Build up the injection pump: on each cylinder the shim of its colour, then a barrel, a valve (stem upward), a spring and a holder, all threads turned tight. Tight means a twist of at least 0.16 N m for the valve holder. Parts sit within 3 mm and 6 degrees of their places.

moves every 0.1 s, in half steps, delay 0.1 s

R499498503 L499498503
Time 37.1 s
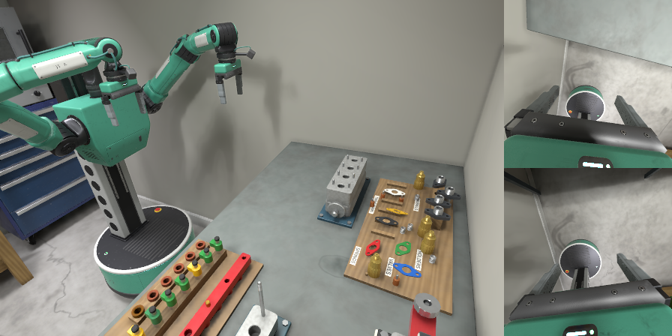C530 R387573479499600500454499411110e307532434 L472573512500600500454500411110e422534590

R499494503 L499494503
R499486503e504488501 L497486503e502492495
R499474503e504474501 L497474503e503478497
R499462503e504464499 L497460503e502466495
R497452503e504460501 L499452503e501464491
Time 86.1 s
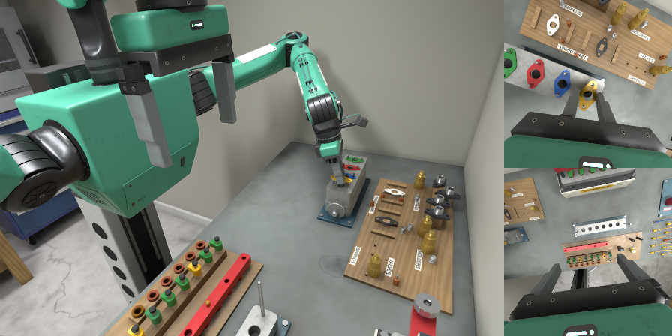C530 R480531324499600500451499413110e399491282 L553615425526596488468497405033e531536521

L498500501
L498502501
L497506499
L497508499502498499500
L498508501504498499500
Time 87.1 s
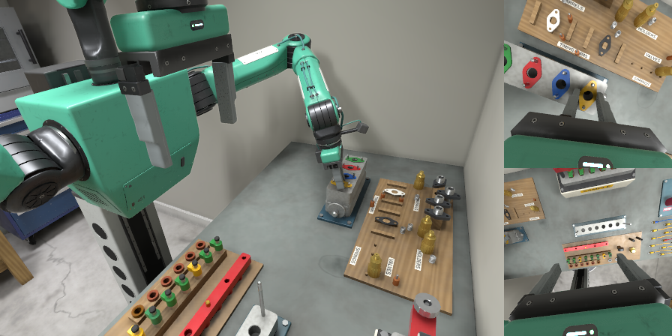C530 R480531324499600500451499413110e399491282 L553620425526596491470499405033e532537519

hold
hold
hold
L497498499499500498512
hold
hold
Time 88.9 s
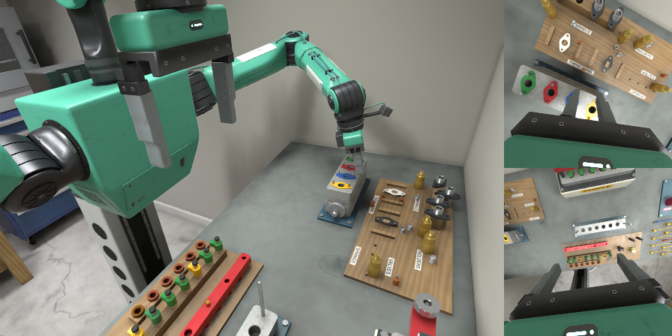C530 R480531324499600500451499413110e399491282 L569609428522597494474500404033e532535519

L600516517503494508500e522502460
L599516515503494508500
L599516515501494508500
L597518516502494510500
L600518517503494509500
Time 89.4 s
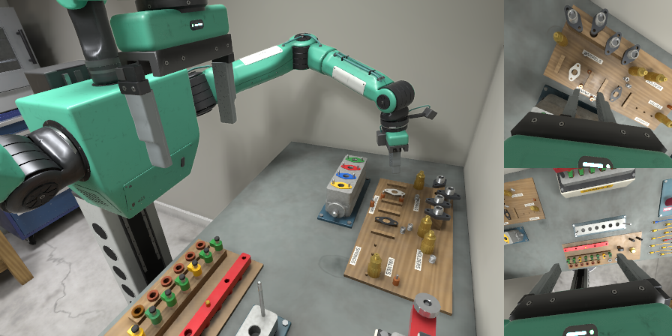C530 R480531324499600500451499413110e399491282 L596614432513599497479500402033e538537509

L600518517503494508500e532522423
L597516516503494508500e529528415
L593516515503494508500e528538402
L586518514503494508500e527550388
L570516511502494506500e518552391
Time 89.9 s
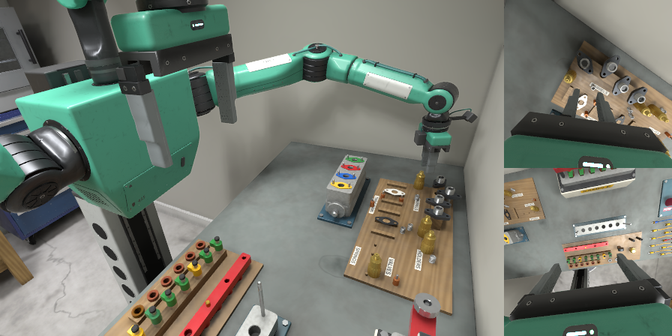C530 R480531324499600500451499413110e399491282 L623620436503600499484500401033e545544489

L550516508501496504500e509550401
L524514506e506534434
L505512502
L497506503
hold
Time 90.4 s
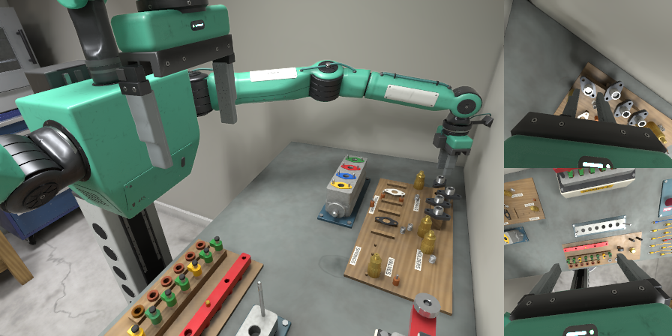C530 R480531324499600500451499413110e398490282 L635624438499600500487500401033e548554470

hold
hold
hold
hold
L494496500
hold
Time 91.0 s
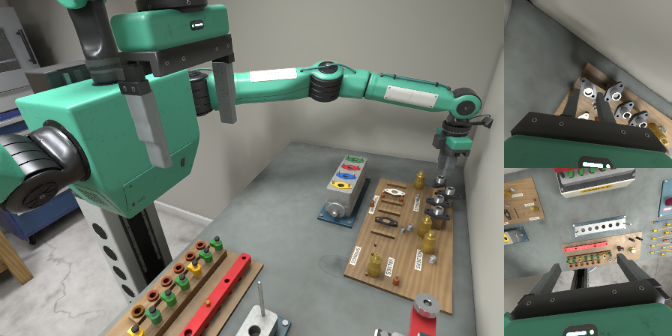C530 R480531324499600500451499413110e398491282 L635625438500600500487500401033e548554470

hold
hold
L496506499
L494516500
L494526500
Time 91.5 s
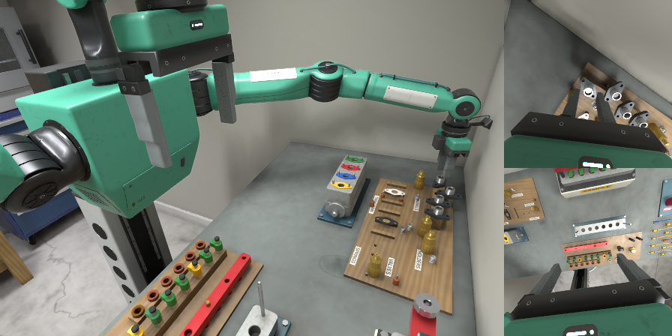C530 R480531324499600500451499413110e398491282 L634626437500600500487500401033e548554471

L496532499
L496526499
L496514499
L496504499
L494500500
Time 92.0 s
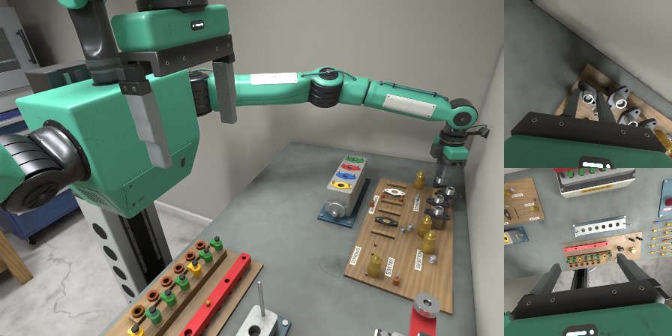C530 R480531324499600500451499413110e398491282 L634632437500600500487500401033e548558470

hold
hold
hold
L496498501500500500480
hold
hold
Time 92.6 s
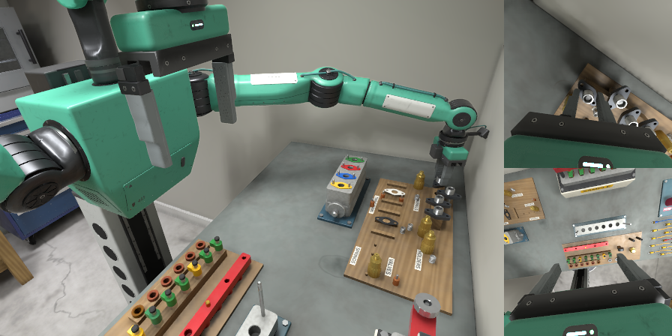C530 R480531324499600500451499413110e398491282 L634633437500600500487500401027e548558470

L496496499
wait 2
L496486499
L496474499
L496458501
L494448502
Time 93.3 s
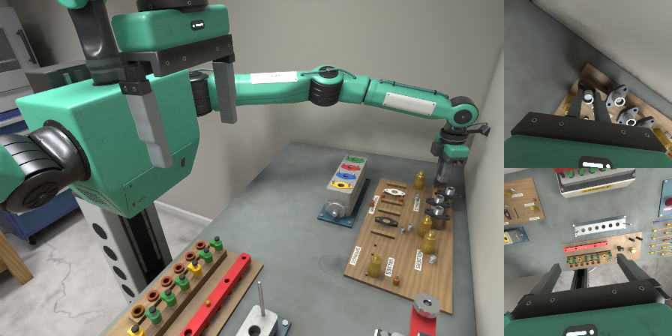C530 R480531324499600500451499413110e398491282 L634630437500600500487500401021e548557470

L487442505500504500500
L476440509500510500500e498460537
L453440517500524500500e490446572
L427442527500536500500e481442600
L410448535498544501500
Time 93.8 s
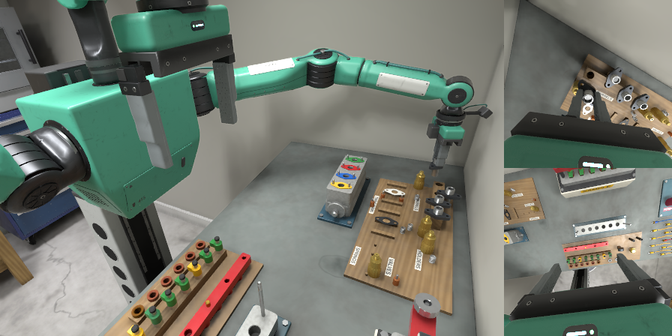C530 R480531324499600500451499413110e398491282 L627615440500600501475501403021e547546482

L403454537499548503500
L403460537501550502500
L402460535501552502500e458482590
L402458535499552503500
L400458536501550502500
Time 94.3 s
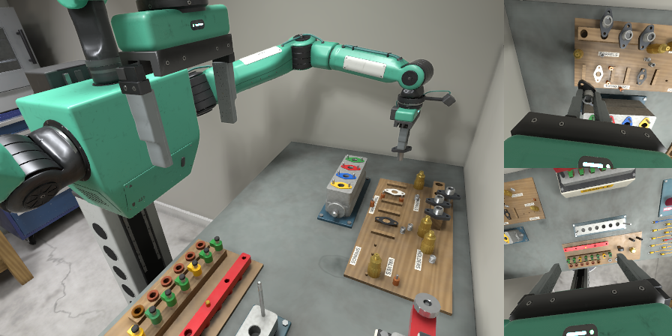C530 R480531324499600500451499413110e399491282 L603604450500600500435500424021e536537512

L401462538500550500500
L403468537500550500500
L412490532501546502500e454514561
L427512527501540502500e465518545
L451530518501526502500e478516527
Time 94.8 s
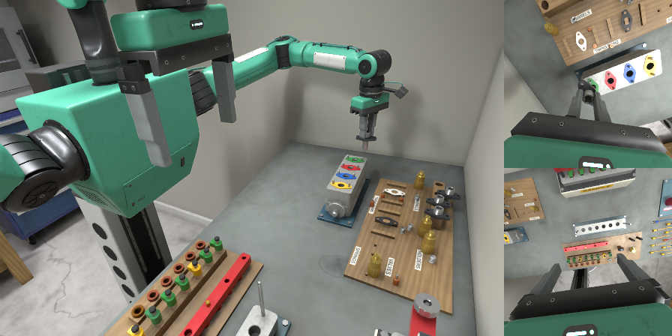C530 R480531324499600500451499413110e399491282 L579598459500600500409500458021e523540533

L476540509501512502500
L490534502
L496520499500502500500
L496508499
hold
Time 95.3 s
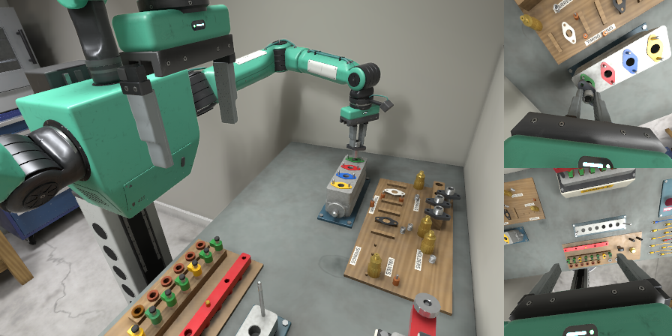C530 R480531324499600500451499413110e399491282 L574607461499600500406500467021e520543537

hold
hold
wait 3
L499496498
hold
hold
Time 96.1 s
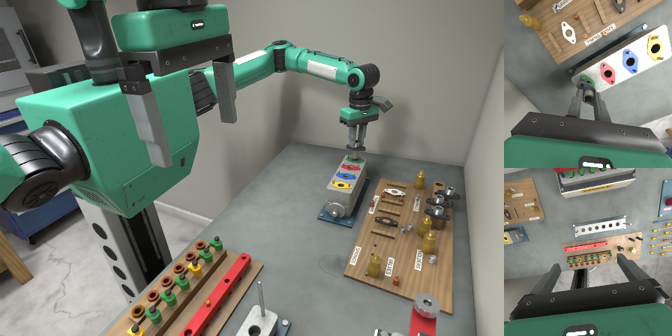C530 R480531324499600500451499413110e399491282 L574607461500600500406500467021e520543537

hold
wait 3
L496500499
L494504502
L496510501
L496512499
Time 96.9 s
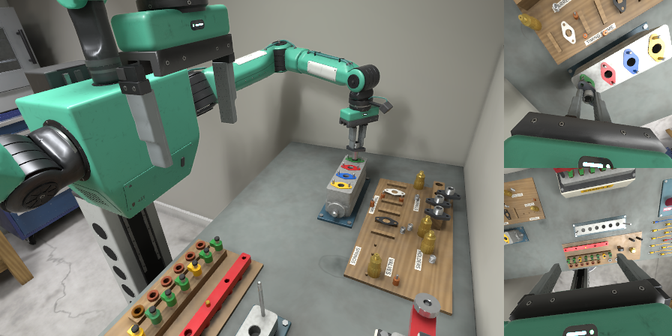C530 R480531324499600500451499413110e399491282 L574608461500600500406500467021e519543537

L497514499
L497514499
L497514499
L497522499
L498526501500500500500
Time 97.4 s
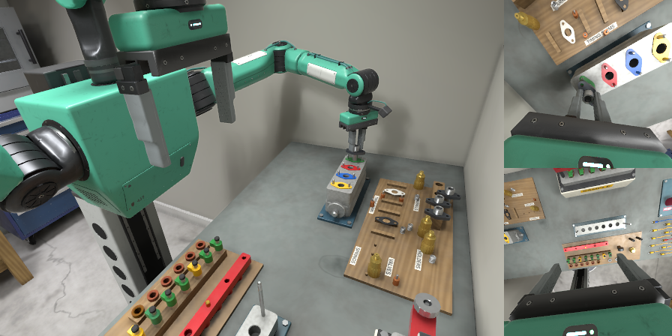C530 R480531324499600500451499413110e399491282 L574611461500600500406500467021e520544537

L496526501
L497524503
hold
hold
hold
L497516503498500501500
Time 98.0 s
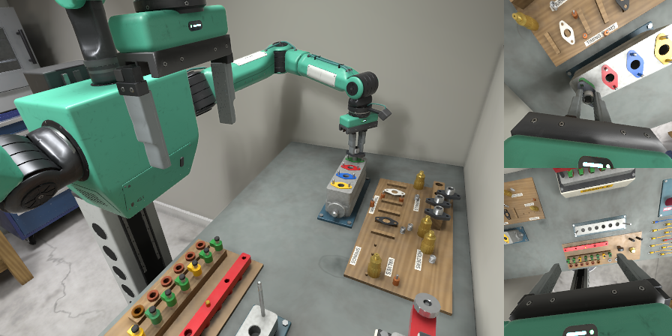C530 R480531324499600500451499413110e399491282 L574612461501600500406501467021e520545536

L497518503
L497518503496502499500
L497520503494502500500
L497524503
L496528501498500501500
